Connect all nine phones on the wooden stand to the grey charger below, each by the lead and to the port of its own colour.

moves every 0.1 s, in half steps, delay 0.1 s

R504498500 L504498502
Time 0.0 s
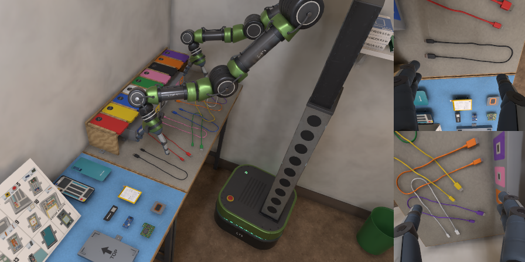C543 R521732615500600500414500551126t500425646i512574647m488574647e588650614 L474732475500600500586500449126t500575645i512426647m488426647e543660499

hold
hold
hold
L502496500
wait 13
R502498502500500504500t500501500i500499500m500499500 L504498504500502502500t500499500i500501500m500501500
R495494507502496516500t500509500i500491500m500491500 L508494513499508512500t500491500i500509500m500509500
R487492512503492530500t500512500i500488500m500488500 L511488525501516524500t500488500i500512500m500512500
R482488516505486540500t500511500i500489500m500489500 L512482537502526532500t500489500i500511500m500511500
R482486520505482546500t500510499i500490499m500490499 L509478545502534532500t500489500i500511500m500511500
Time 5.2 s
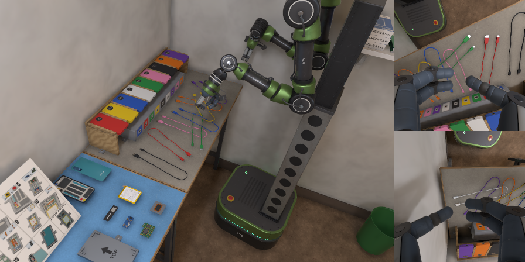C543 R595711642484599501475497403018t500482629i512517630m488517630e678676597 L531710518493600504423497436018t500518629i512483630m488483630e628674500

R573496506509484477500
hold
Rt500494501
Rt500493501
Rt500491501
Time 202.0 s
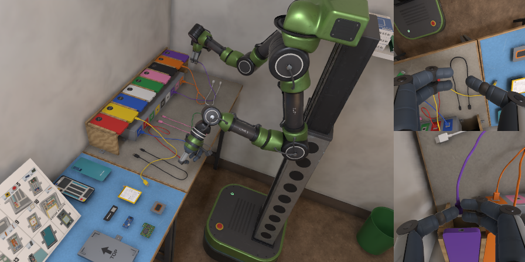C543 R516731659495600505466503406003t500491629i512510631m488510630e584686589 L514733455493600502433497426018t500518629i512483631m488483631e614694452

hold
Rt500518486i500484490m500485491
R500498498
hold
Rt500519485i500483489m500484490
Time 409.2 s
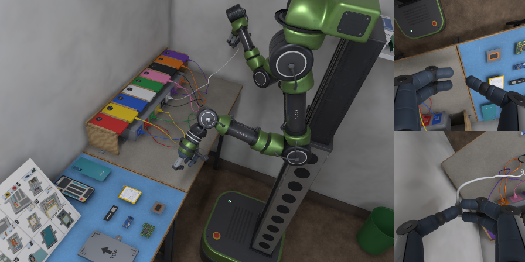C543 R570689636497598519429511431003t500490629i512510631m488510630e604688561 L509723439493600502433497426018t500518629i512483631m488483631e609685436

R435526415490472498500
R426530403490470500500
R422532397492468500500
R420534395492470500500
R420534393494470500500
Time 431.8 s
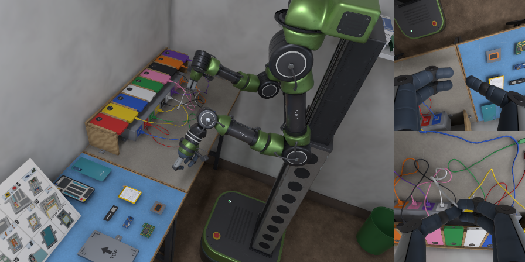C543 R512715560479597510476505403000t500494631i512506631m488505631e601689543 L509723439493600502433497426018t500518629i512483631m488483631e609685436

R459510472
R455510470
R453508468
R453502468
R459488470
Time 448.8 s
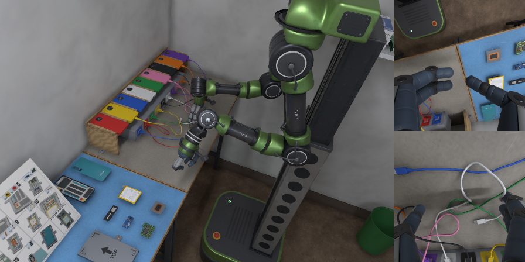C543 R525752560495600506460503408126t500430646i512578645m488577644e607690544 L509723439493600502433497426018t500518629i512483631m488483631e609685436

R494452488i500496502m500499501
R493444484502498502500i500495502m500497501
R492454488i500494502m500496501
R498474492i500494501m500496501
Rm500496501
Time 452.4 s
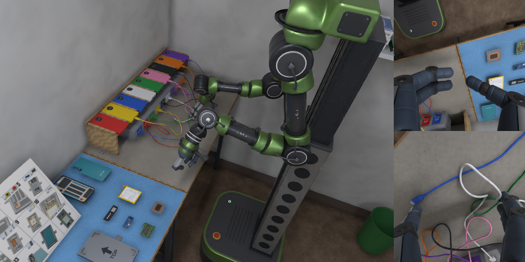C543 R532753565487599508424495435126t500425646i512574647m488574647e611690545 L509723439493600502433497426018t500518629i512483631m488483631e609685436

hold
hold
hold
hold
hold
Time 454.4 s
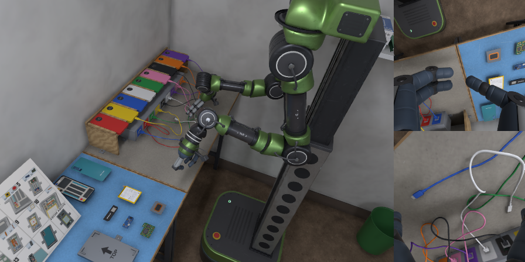C543 R532751565486599508425494434126t500399628i512602628m488602628e612690545 L509723439493600502433497426018t500518629i512483631m488483631e609685436

hold
hold
hold
hold
hold
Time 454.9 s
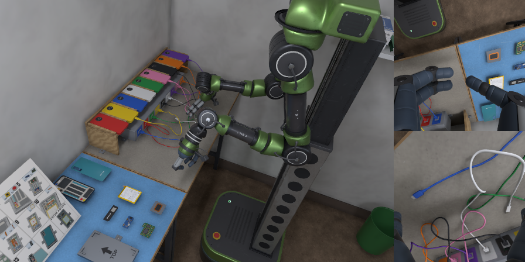C543 R532751565486599508425494434126t500399628i512602628m488602628e612690545 L509723439493600502433497426018t500518629i512483631m488483631e609685436

R496472498502492508500
R484448493501486514500
R457432480503474514500
R429432465504466510500
R402448456504466504500
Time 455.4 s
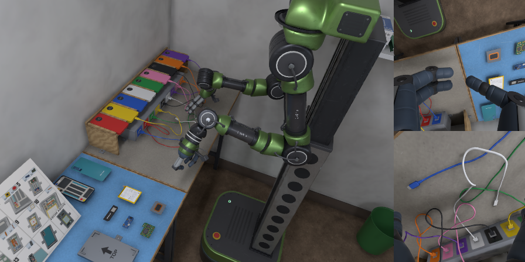C543 R524741562478597507436490424126t500399628i512602628m488602628e612690545 L509723439493600502433497426018t500518629i512483631m488483631e609685436

R388466456504472500500
R391486464502480498500
R409496476502488498500
R442498488
R472498495
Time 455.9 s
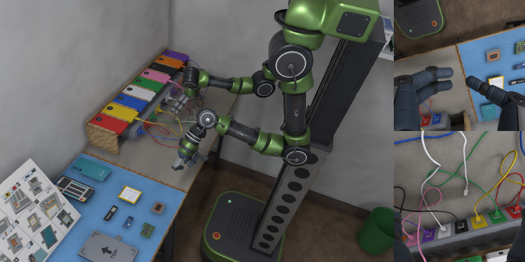C543 R505739556478597506445493417126t500399628i512602628m488602628e594687543 L509724439493600502433497426018t500518629i512483631m488483631e609685436

hold
hold
hold
hold
Rt500499500i500499501m500499501
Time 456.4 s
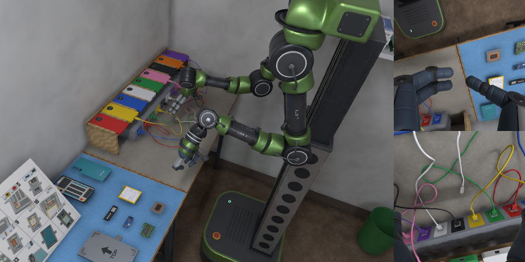C543 R504738556478597506445492417126t500399628i512602628m488602628e593687543 L509723439493600502433497426018t500518629i512483631m488483631e609685436

Rt500506505i500492506m500492506
Rt500517513i500482513m500482513
Rt500524516i500476516m500476516
Rt500521513i500479513m500479513
Rt500513507i500486507m500486507
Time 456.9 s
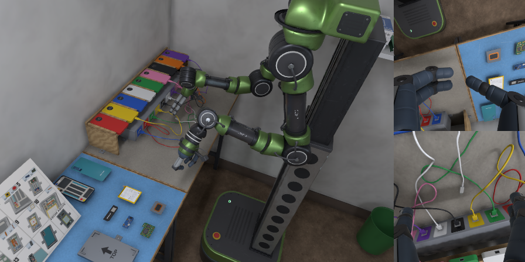C543 R504738556478597506445492417126t500419643i512581644m488581644e593687543 L509723439493600502433497426018t500518629i512483631m488483631e609685436

hold
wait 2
R500502500t500502501i500498501m500498501
R498506500500502500500t500505502i500496502m500496502
R496508500500504498500t500505500i500495500m500495500
R496508500
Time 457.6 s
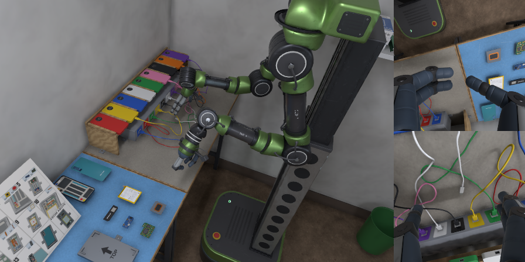C543 R504739556478597506444493417126t500428647i512572648m488572648e592687543 L509723439493600502433497426018t500518629i512483631m488483631e609685436

R496508500498504498500t500502499i500498499m500498499
R496508500498504498500t500506499i500497499m500497499
R496508500498504498500t500504500i500496500m500496500
R496508498500504498500t500507500i500492500m500492500
R496508498500504498500i500496500m500495500
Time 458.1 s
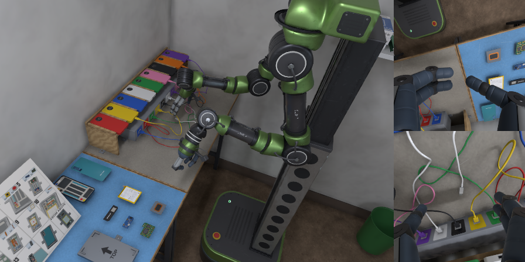C543 R502741556480598506442493419113t500435646i512565647m488565647e589686543 L509723439493600502433497426018t500518629i512483631m488483631e609685436

R496508498500504498500t500508500i500493500m500492500
R496508500500504498500t500504500i500496500m500496500
R496510500498504498500t500507500i500492500m500495500
R496508500498504498500t500504500i500496500m500495500
R496508500498504498500t500507500i500492500
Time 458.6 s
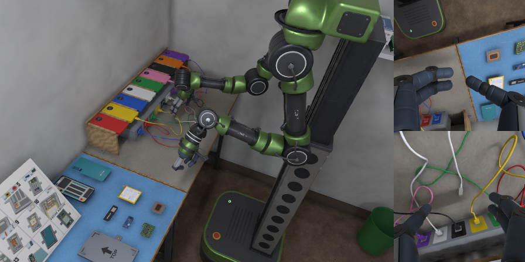C543 R501743556482598506439494421095t500444646i512556647m488556647e587685543 L509724439493600502433497426018t500518629i512483631m488483631e609685436

R496508500500504498500t500504500i500496500m500495500
R496508500500504498500t500504500i500496500m500495500
R496510500500504498500t500504500i500495500m500495500
R494508500500504498500m500495500
R494508500500504498500t500504500i500495500m500495500
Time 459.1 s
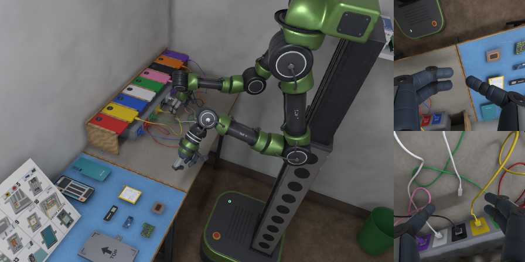C543 R500745556484598506437495422082t500450646i512549647m488549647e584684543 L509723439493600502433497426018t500518629i512483631m488483631e609685436

R494508500498504498500t500507496i500495499m500492495
R496508500498504498500t500508493i500495497m500495497
R496508500498504498500i500492491m500494493
R496508500500504498500t500505493i500495493m500495493
R496508500500504498500t500505493i500496493m500495493
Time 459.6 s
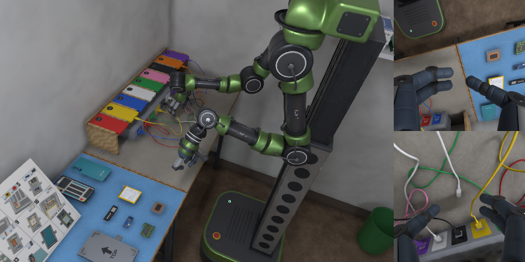C543 R498747555486599506435495424062t500460640i512539641m488539641e581683543 L509724439493600502433497426018t500518629i512483631m488483631e609685436

R496508500500506498500t500505493i500496493m500496493
R496508500t500505493i500496493m500496493
R496508500500504498500t500505495i500496494m500495495
R496510500498504498500t500505498i500495497m500495498
R498512500498504496500t500504499i500495498m500495499
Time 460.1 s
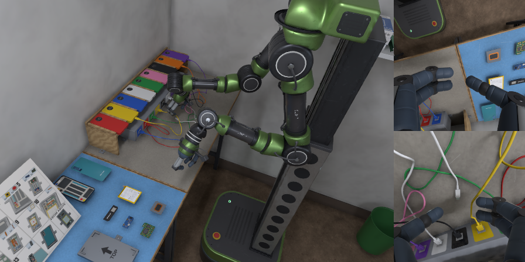C543 R497749555487599507432496426047t500468630i512532631m488532631e578681543 L509724439493600502433497426018t500518629i512483631m488483631e609685436

R500518500500504494500t500505500i500492500m500495500
R502520500500504494500t500505500i500495500m500495500
R502522500500504494500t500505500i500495500m500495500
R502522500500504494500t500505500i500495500m500495500
R502522500500504494500t500505500i500495500m500495500
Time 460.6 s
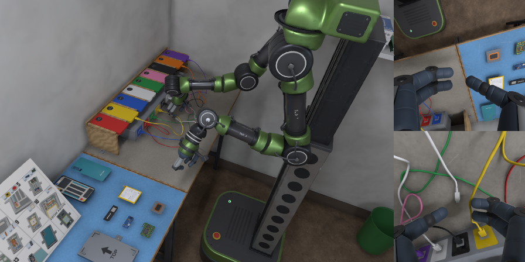C543 R497753555491599506430499429033t500475630i512524631m488524631e574679543 L509724439493600502433497426018t500518629i512483631m488483631e609685436

R500522500500504494500t500505500i500495500m500495500
R502522500500504494500t500505500i500495500m500495500
R502522500500504494500t500505500i500495500m500495500
R502520500500504494500t500502499i500499499m500499499
R502514500t500504498i500497499m500497499
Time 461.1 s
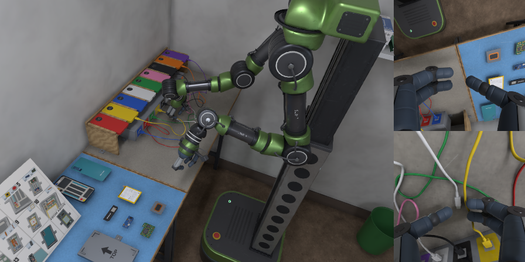C543 R497758555496600507428502430018t500482629i512517631m488517631e568676542 L509724439493600502433497426018t500518629i512483631m488483631e609685436

Rt500501500i500499500m500499500
Rt500503500i500498500m500498500
Rt500502499m500498499
Rt500501500m500499500
Rt500498501i500500501
Rm500500501
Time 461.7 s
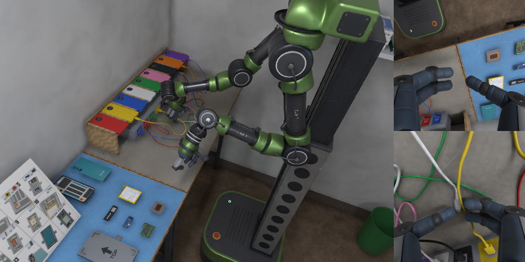C543 R497759555498600507428503431014t500484629i512515631m488515630e567675542 L509724439493600502433497426018t500518629i512483631m488483631e609685436

R500498498
R493492486
R483484471
R477472463
R475460461500498502500
R485450471500496508500
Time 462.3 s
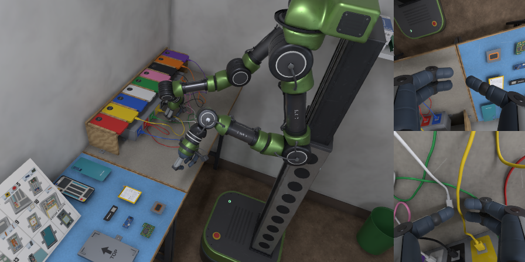C543 R493756550497600507428503431015t500483629i512515631m488515631e564673540 L509724439493600502433497426018t500518629i512483631m488483631e609685436

R495442484499490516500
R506440496497486524500
R514444505497482530500
R514460507
R510478504499492514500
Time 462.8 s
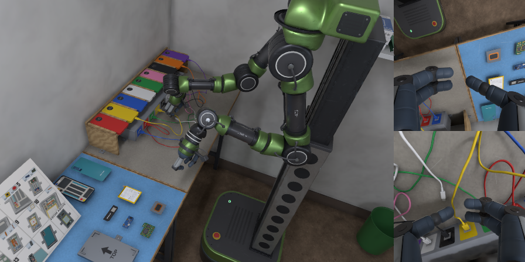C543 R493745548482598505435492425015t500483629i512515631m488515631e577681541 L509723439493600502433497426018t500518629i512483631m488483631e609685436

hold
hold
hold
hold
R517500521500500498500
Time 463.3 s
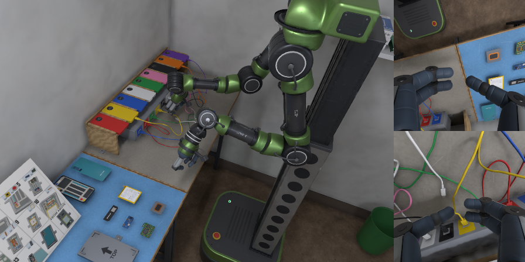C543 R493744549480598505436490424015t500483629i512515631m488515631e579682541 L509724439493600502433497426018t500518629i512483631m488483631e609685436

R534504541502500494500
R544524558503506486500
R544546558503512478500
R527568539503514474500
R509578516501514476500
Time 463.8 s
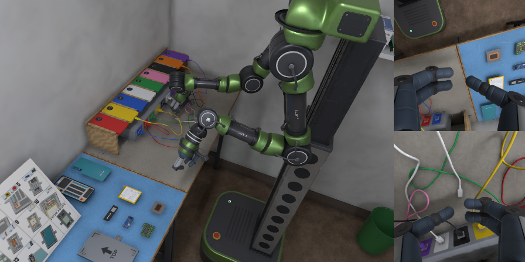C543 R500750558490599507432498427015t500483629i512515631m488515631e579682544 L509723439493600502433497426018t500518629i512483631m488483631e609685436

R492564492501510484500
R481542479
R483518479
hold
hold
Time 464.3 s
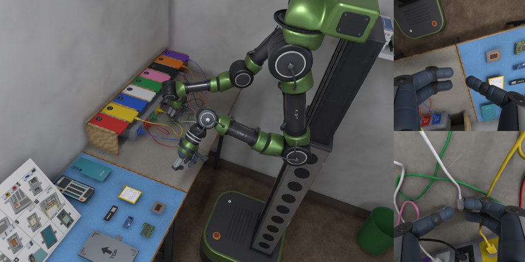C543 R497759556498600507429503430015t500483629i512515631m488515631e568676542 L509724439493600502433497426018t500518629i512483631m488483631e609685436

R502500500500500500500
hold
hold
hold
R502506500500502500500
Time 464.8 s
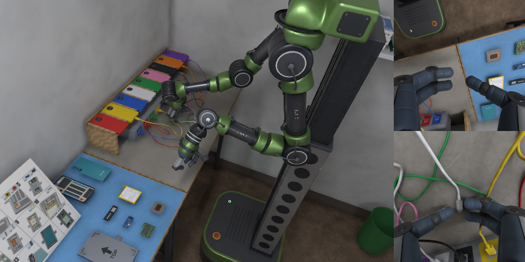C543 R497760556498600507429504430015t500483629i512515631m488515631e568676542 L509724439493600502433497426018t500518629i512483631m488483631e609685436

R502514500
R502518500
R502518500
hold
hold
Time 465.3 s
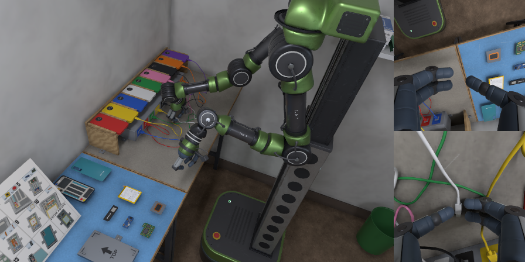C543 R497763556498600507428504431015t500483629i512515631m488515631e566674542 L509724439493600502433497426018t500518629i512483631m488483631e609685436

hold
R504500500t500504500i500495500m500496500
Rt500505500m500495500
Rt500505500i500495500m500495500
Rt500505500i500495500m500495500
Rt500500499i500499500m500495500
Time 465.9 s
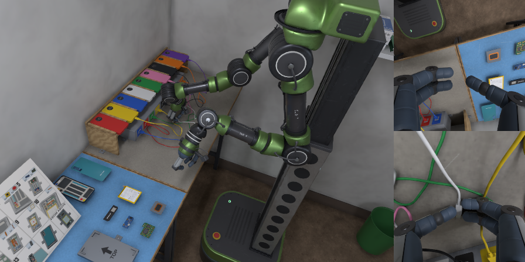C543 R497763556498600507428504431005t500488630i512511631m488510631e566675542 L509723439493600502433497426018t500518629i512483631m488483631e609685436

Rt500499500i500500499m500495500
Rt500504497i500496497m500497498
Rt500505498i500496498
hold
hold
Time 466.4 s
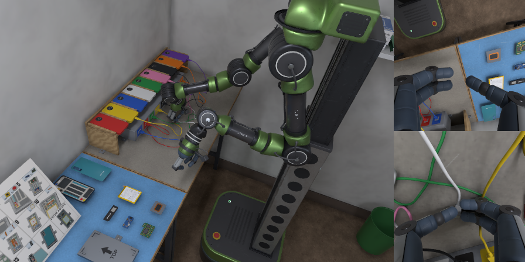C543 R497763556498600507428504431003t500489628i512509630m488509631e566675542 L509724439493600502433497426018t500518629i512483631m488483631e609685436

Rt500504498i500497499m500496498
Rt500505498
Rt500504498m500497498
Rt500500499i500501499m500500498
Rt500496500i500504500m500503499
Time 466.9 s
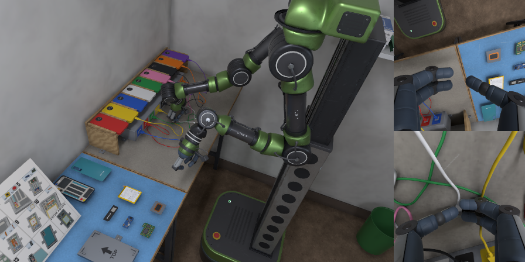C543 R497763555498600507428504431002t500490629i512509630m488510631e566675542 L509724439493600502433497426018t500518629i512483631m488483631e609685436

Rt500495501i500505501m500504500
Rt500495502i500505502m500504501
Ri500504501m500504500
R500498502i500503500
Ri500503500m500502500
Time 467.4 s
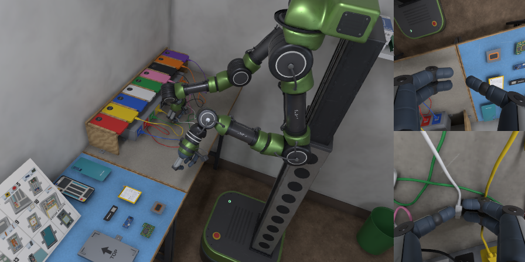C543 R497763556498600507428504431012t500485630i512514631m488514631e566674542 L509724439493600502433497426018t500518629i512483631m488483631e609685436

Rt500505500i500495500m500496500
R500500502i500495500
Rt500505500i500495500m500495500
Rt500501500i500500499m500495500
Ri500500499m500495500
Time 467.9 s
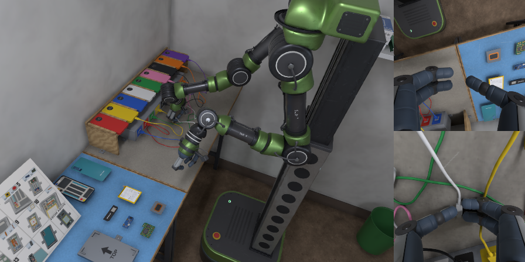C543 R497763556498600507428504431006t500488630i512512631m488511630e565674543 L509723439493600502433497426018t500518629i512483631m488483631e609685436

Rt500501499i500499499m500500499
Rt500505497i500496499m500498498
hold
hold
hold
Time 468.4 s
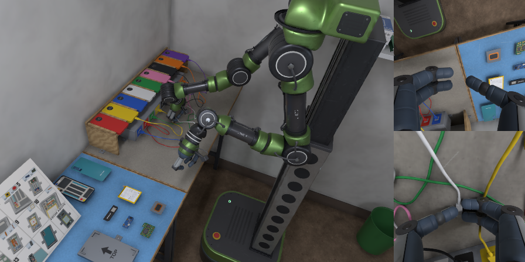C543 R497763556498600508428504431003t500490629i512511631m488510630e565674543 L509724439493600502433497426018t500518629i512483631m488483631e609685436

Rt500504498
R504498500i500496498m500497498
R504482500500498500500
R504460498500496500500t500505497i500495497m500496498
R502428496500488504500
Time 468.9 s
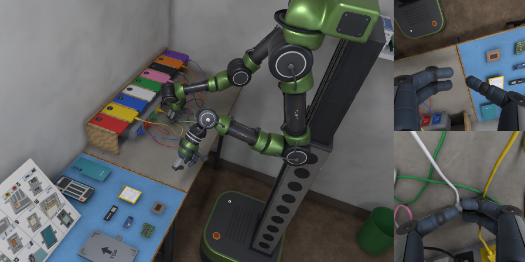C543 R497761556498600508429504430003t500490629i512511631m488510630e567675543 L509724439493600502433497426018t500518629i512483631m488483631e609685436

R502404494500480508500t500506496i500495497m500495497
R500386492500470512500
R494374492501464516500
R484368491503460516500t500508495i500494497m500494497
R472366493505458516500
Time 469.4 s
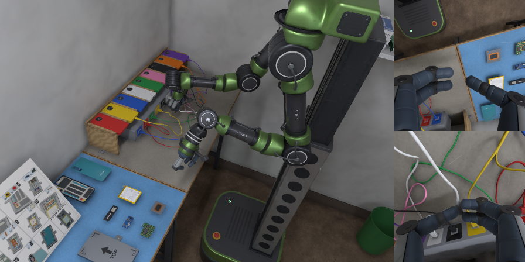C543 R496738554488599506444498417003t500490629i512510630m488510630e579682542 L509723439493600502433497426018t500518629i512483631m488483631e609685436

R460368494508460512500i500493496m500493496
R450370494508464508500t500509494m500492496
R438376496508466502500
R432394495506470494500
R440462498503482486500t500511493i500492495m500491495
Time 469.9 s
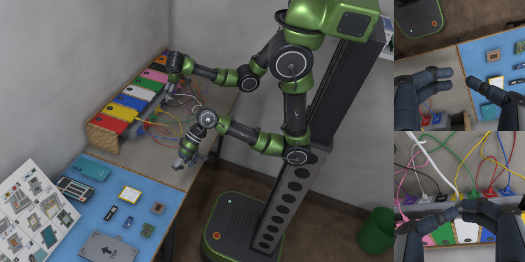C543 R485713553482598507467500406003t500490629i512510630m488510630e573679540 L509723439493600502433497426018t500518629i512483631m488483631e609685436

R454536500499496478500
R468588505497504478500
R472602509497506484500t500512492i500490495m500490495
R474590511
R476568511t500513491i500490494m500489494
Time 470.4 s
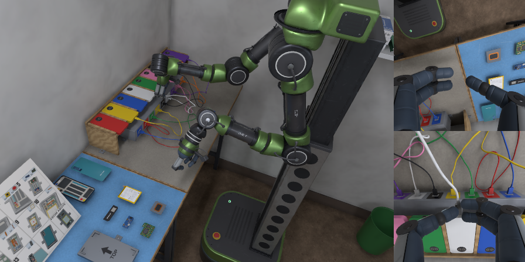C543 R476726554495600506468504405003t500490629i512510630m488510630e560670540 L509724439493600502433497426018t500518629i512483631m488483631e609685436

R484540509
Rt500514490i500489494
R500506502
Rt500515489i500488493m500488493
hold
